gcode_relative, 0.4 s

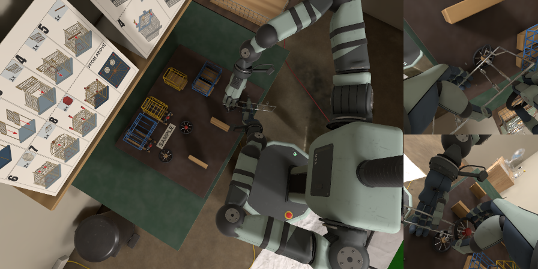R 391 -244 137, -7 3 -100, 36 93 0, 50, tips 12 5 104, 17 66 106, 4 70 105, -11 66 102. L 340 -250 77, 15 -99 -3, -1 -3 100, 60, tips 13 -1 104, 18 -77 105, 3 -69 106, -10 -73 103. Base. Camera 464 90 1099, 3 -18 -98, -99 -16 0

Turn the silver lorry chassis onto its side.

T1 G91 G1 X0.1 Y-0.2 Z-1.0 A0.0 B0.0 C0.0 S51.4
T1 M100 (thumb) 0.3 -10.2 0.6
T1 M100 (index) -0.4 5.1 0.5
T1 M100 (middle) 0.6 3.9 0.5
T1 M100 (ring) -0.5 3.9 0.5
T2 G91 G1 X0.0 Y0.0 Z0.0 A0.0 B0.0 C0.0 S44.9
